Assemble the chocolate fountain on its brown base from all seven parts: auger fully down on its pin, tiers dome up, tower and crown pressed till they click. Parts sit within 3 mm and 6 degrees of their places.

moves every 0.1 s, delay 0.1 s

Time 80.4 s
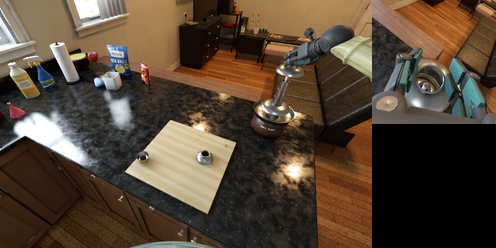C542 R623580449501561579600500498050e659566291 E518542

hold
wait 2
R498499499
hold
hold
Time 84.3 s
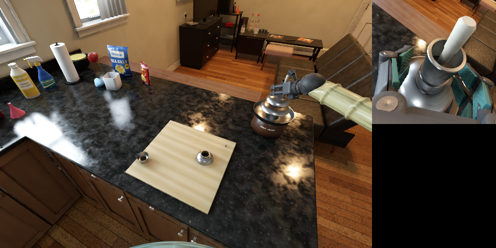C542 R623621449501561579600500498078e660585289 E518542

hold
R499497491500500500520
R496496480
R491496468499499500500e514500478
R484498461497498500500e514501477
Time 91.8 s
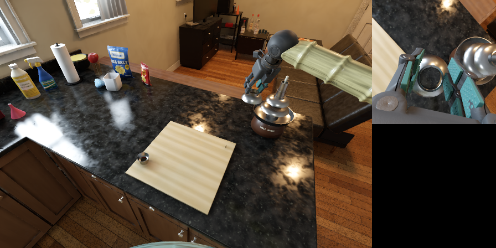C542 R576596423496590543600500508045e649564303 E518542

R539473524501503500500
R540478524501504499500
R541481525501504499500
R541486526500503500500e493496506
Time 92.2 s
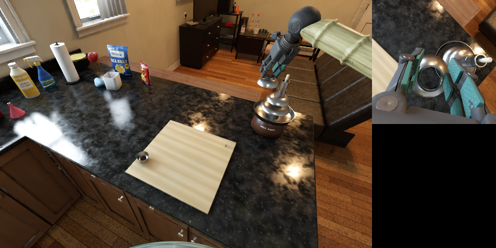C542 R593584433498590543600500503045e648558304 E518542

R542490526500503500500e491499510
R542495526
R539500524501502499500
R530504519
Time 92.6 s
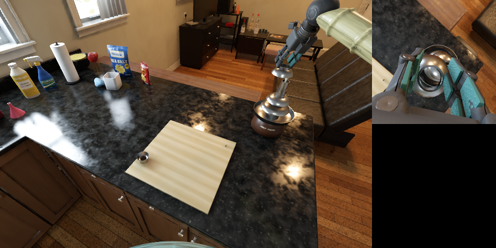C542 R612579444499591542600501500045e644557307 E518542

R521505513
R512504508
hold
hold
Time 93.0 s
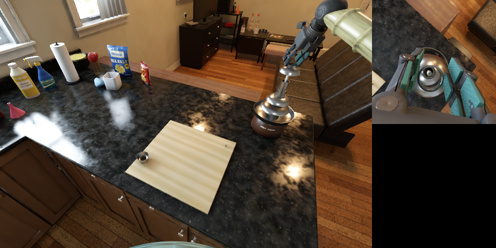C542 R623581451500590543600501498045e641557310 E518542

hold
hold
hold
R500509500
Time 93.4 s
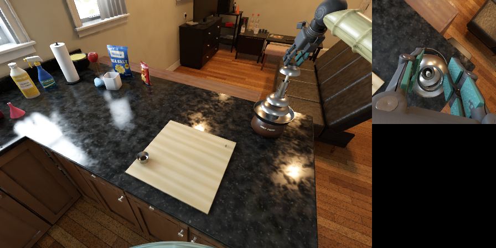C542 R623581451501590543600500498045e641557310 E518542

R500519500
R500528500
R500531500
R500528500
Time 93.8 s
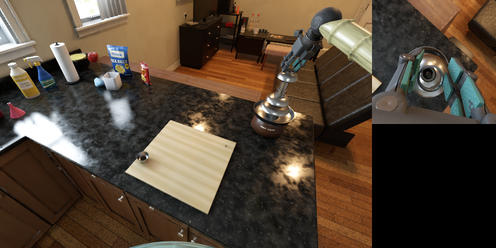C542 R623591451501590543600500498045e643561310 E518542

R500521500
R499513500
R499510499e501510500
R499511499e502510498
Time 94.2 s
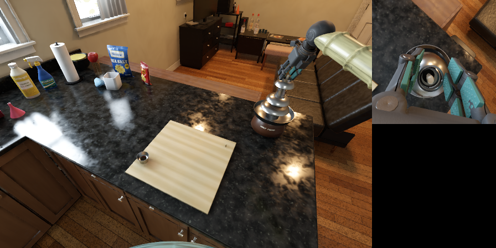C542 R623599451501590543600500498045e644565309 E518542

R500515500
R500516500
R500518500
R500514500
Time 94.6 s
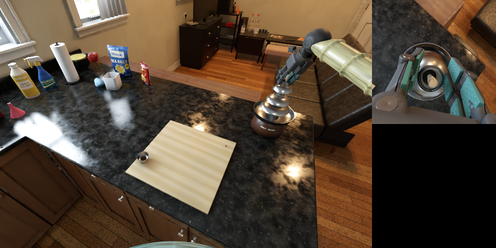C542 R623607451500590543600500498045e645570309 E518542

R500510500
R500507500
R500505500
hold
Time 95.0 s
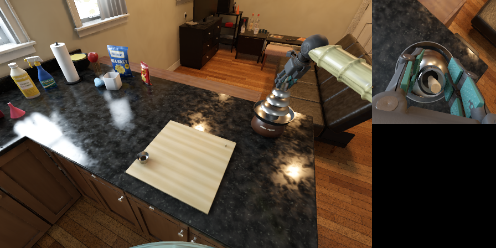C542 R623610451500590543600500498045e645572308 E518542

hold
R500501500500500500527
hold
hold
hold
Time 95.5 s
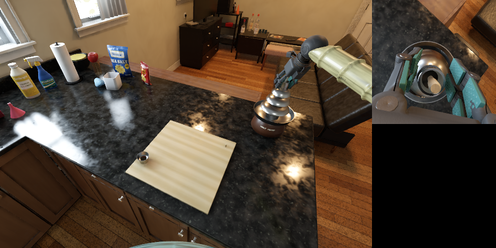C542 R623611451501590543600500498061e645572308 E518542

hold
hold
hold
hold
R498494492500500500534
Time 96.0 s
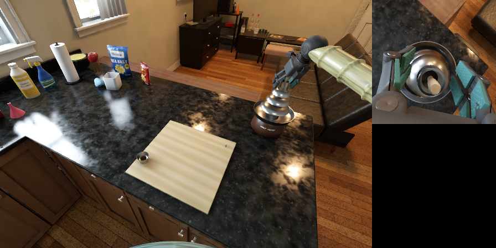C542 R623611451500590543600500498072e645572308 E518542

R495488483
R488483473500498500500
R479483465500497500500
R469488463500496500500e518498479
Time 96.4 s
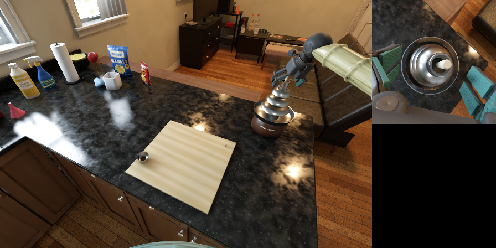C542 R619606442500590544600500500106e650570303 E518542

R462495465499496500500e513502484
R457501468499495500500
R454504470499495501500
R452508471499494501500
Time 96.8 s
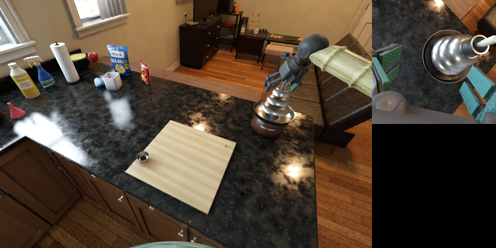C542 R603604427498590544600499506106e656569295 E518542

R452509473499494500500
R452511476498494500500e497505504
R451513478498494500500e495509507
R451515479499494501500
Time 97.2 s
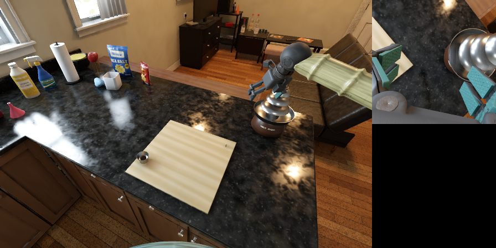C542 R582607416494590543599499515106e657569295 E518542

R451514480500493501500
R450516480499493500500
R451516481499493500500
R451516483500493500500e487509516
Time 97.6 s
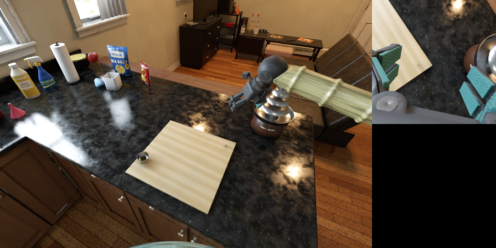C542 R561615408490590542597499524106e653573299 E518542

R451517483500493500500e484511517
R451517483499494501500e483509518
R451517484499494501500e481509519
R451519484500493500500e480510519
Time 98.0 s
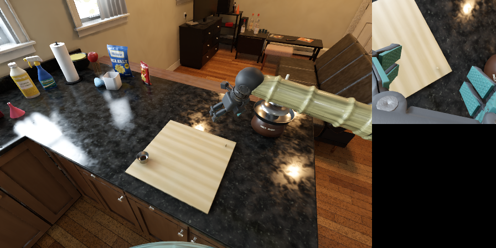C542 R537622399485591540594500534106e645577309 E518542

R452519486500493500500e479510519
R452519486500493500500e475511521
R451520486500493500500e474511521
R451520486500494501500e473513520
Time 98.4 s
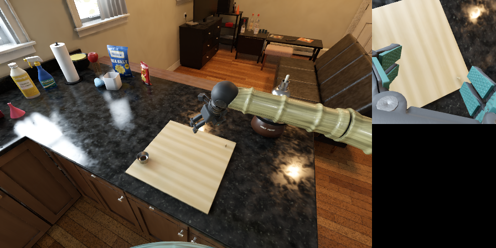C542 R518630394482591539590499543106e637580316 E518542

R452519488500494501500e471512520
R452521488500494500500e469513520
R452522488500494500500e466513520
R452521489500494500500e467514518
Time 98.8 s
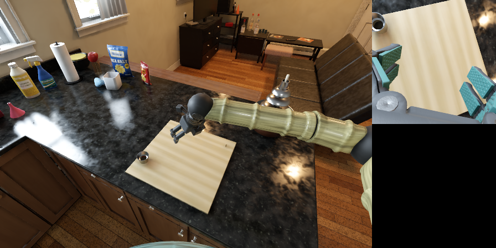C542 R497639389479591537586500551106e624586325 E518542

R452522489500495500500e463515518
R452522490500495501500e464515516
R452523491500495501500e462516515
R453523492500496500500e460516514
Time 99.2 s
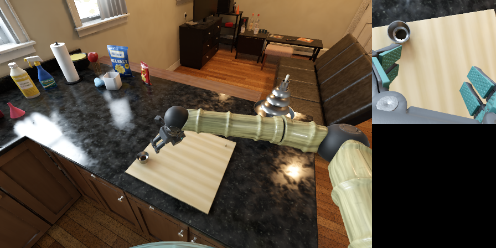C542 R476649384475591534582500558106e608592333 E518542

R454524493500496500500
R456523495
R462521497
R472517499
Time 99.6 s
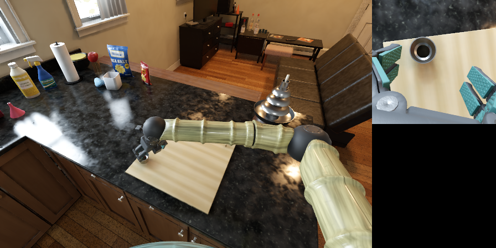C542 R456659382474591533579500561106e591598339 E518542

R482511500
R492505500
hold
hold
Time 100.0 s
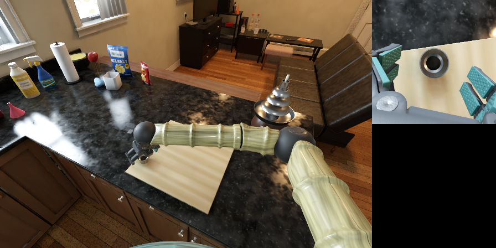C542 R449664382474591533579500561106e582601340 E518542

R500500500500499500500
hold
R499504502
R496512506e495510499
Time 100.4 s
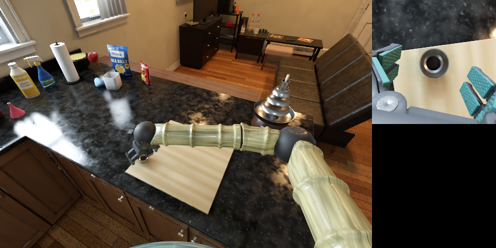C542 R449664382474591533578500562106e582601340 E518542

R495517507
R496518505
R497513503
hold
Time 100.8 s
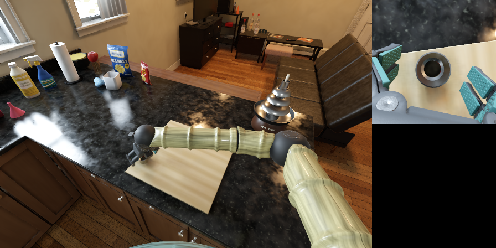C542 R447671384474591533578500562106e580605340 E518542

R500501500
hold
hold
R500500500500500500460
R500500500500500500460
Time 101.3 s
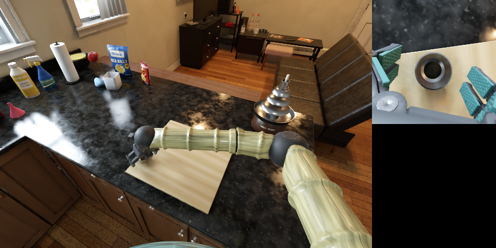C542 R447672385474591533578500562106e579606340 E518542

R500500500500500500460
R500499500500500500460
R500499500500500500460
R500500499500500500490
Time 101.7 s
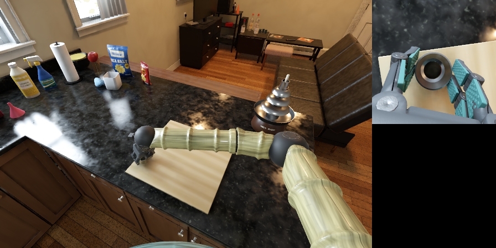C542 R447671385474591533578500562055e579606340 E518542

R501495500500500500490
R503486501500500500490
R511475504500501500500
R521466507500502500500
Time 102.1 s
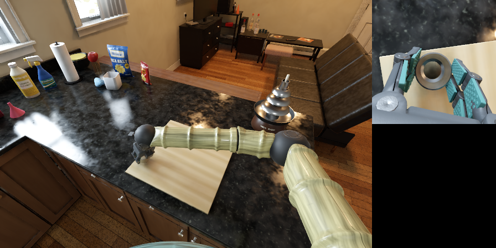C542 R448669385474591533578500562054e580604340 E518542

R529461510500503500500e527481497
R535461513500504500500
R539463514500504500500
R540465515500504500500
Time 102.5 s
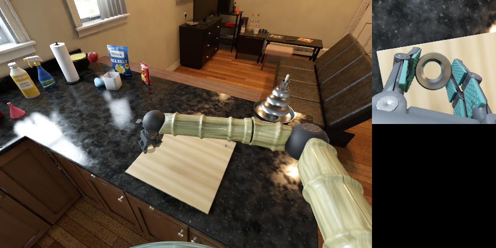C542 R460653389475591534581500558054e591596339 E518542

R541467515500505500500
R542467516500506500500
R543469515499506499500e530483489
R543470516499505499500e529485488
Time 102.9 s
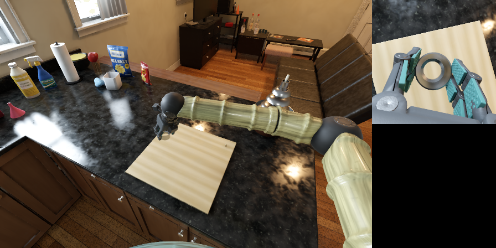C542 R478638396477590536585500552054e605587335 E518542

R544471516500506500500e528486487
R544471517500506500500e526485487
R545472516500506499500
R545474516500507500500
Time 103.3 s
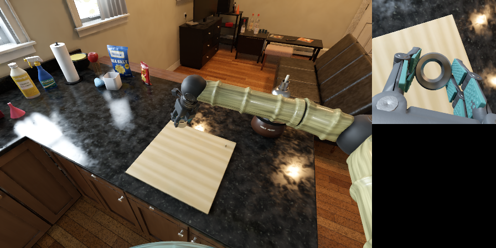C542 R497626403481591538589501545054e617581329 E518542

R546474517500507500500
R547474517500507500500e523488486
R546475517500507500500e521489485
R546476517500507499500e519489486
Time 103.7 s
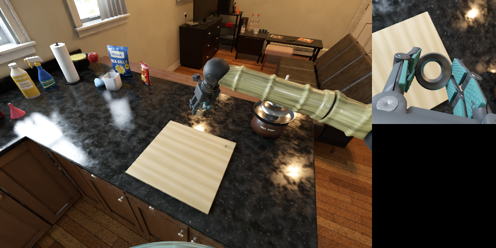C542 R520613411485591539594501534054e630573321 E518542

R547477517500506499500
R547477517500506500500
R547478517500507500500
R548478517500507500500e514492488
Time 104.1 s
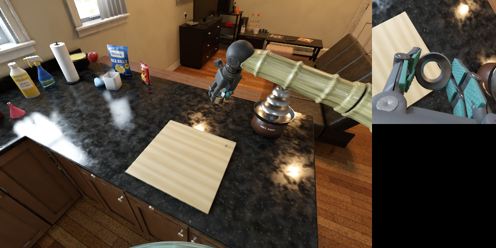C542 R539604417488591540597501526054e636569316 E518542

R548480518500507499500e512494489
R548481518501506499500
R548482518501506499500
R549481518500506500500
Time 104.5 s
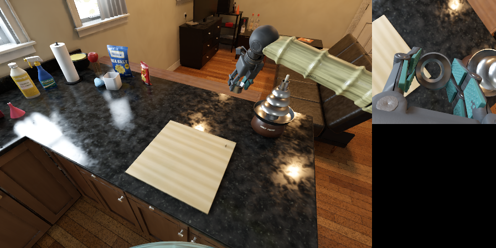C542 R560595425493591541599500516054e641565311 E518542

R549484517500506500500
R550485518500506500500e507496492
R550487518500505499500e504496495
R550489519501505499500e502497498
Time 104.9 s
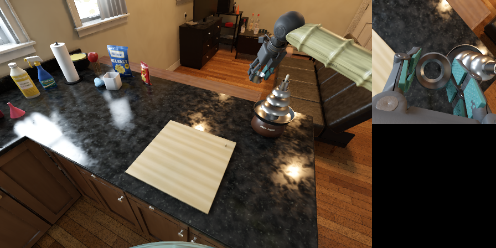C542 R582588433496591541600501508054e645562308 E518542

R550491519501505499500
R550494518500504500500
R549497518500503500500
R545500517501503499500
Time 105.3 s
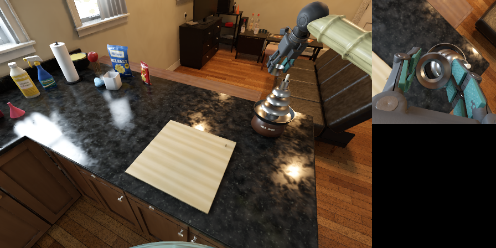C542 R608583442499591541600501500054e645560307 E518542

R537503514
R525504510
R513503506
R504502502
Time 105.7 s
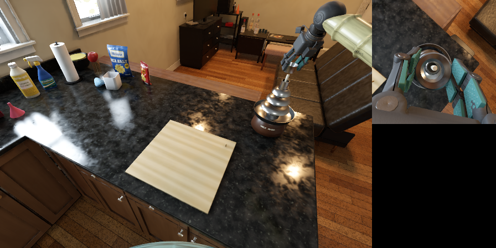C542 R622585447500591542600501498054e644560308 E518542

hold
hold
R499499500
hold
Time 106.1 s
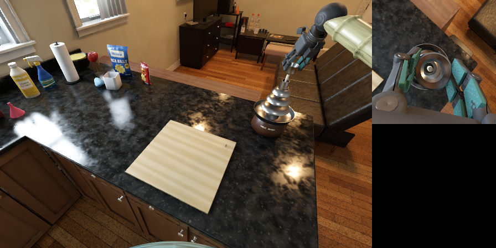C542 R623585447501591542600500498054e644560308 E518542

hold
R498499500
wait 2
R499499500
hold
R499500500
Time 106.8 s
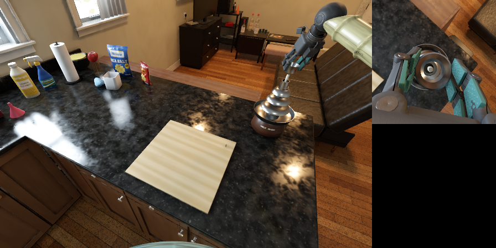C542 R623585448501591542600500498054e644560308 E518542

R499506500501500500500
R499513499502500499500
R500518499
R500520500e503513499
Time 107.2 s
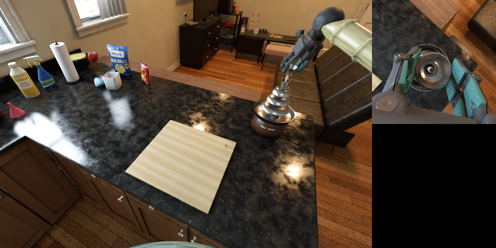C542 R623590448502590544600499498054e646562307 E518542

R499518500
R499514500
R500510499
R500507499
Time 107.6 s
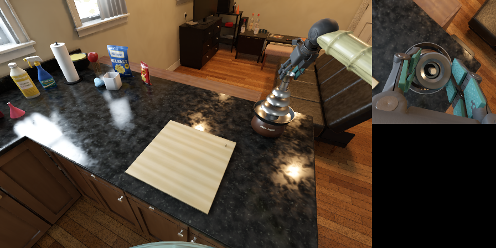C542 R623597447501590544600499498054e646566306 E518542

R499507500
R499507501
R499507501
R499507500
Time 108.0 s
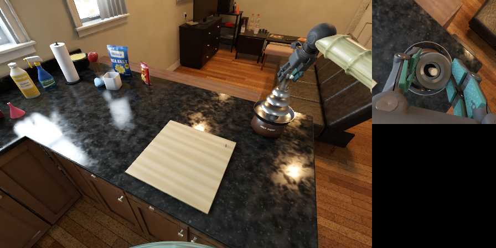C542 R623600448501590544600499498054e647568306 E518542

R499507500
R499508501
R499509501
hold
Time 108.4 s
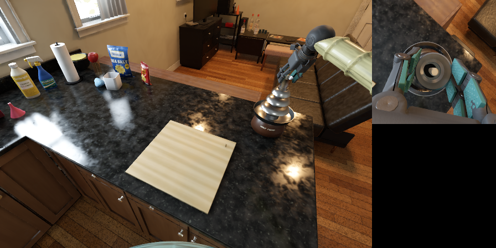C542 R623601448502589545600498499054e647569307 E518542

R500509502
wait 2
R500505501
R499501501
R499499500
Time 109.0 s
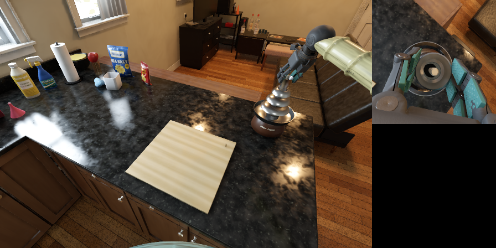C542 R623601448502590544600499499054e647568306 E518542

R499496500
hold
hold
R499496499500500501540
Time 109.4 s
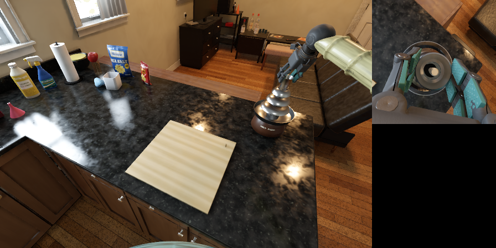C542 R623601447502590544600499499054e647568306 E518542

R499496500500500501540
R499496500500500501540
R499499499500500501532
hold
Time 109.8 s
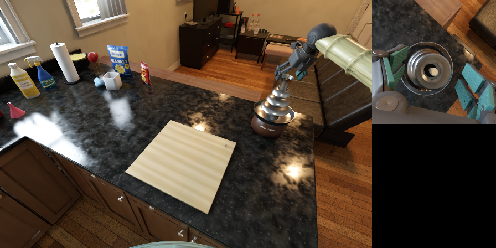C542 R623600448501590544600499499099e647568306 E518542

hold
R499496498
R499488494
R499479486
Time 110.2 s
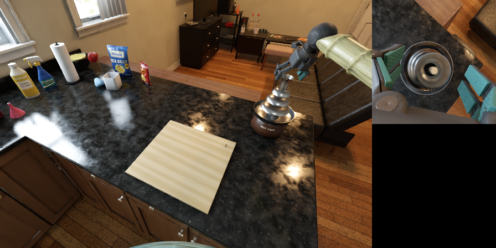C542 R623599447501590544600500499100e647568306 E518542

R499471476e513491486
R499469467
R499472460
R499476458499500500500
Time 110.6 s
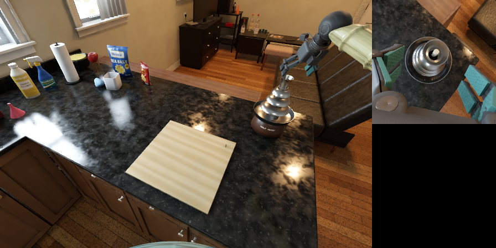C542 R623587435501590544600500498100e653564299 E518542

R499478460
R498484467
R498489477e509498486
R499494487e505501492
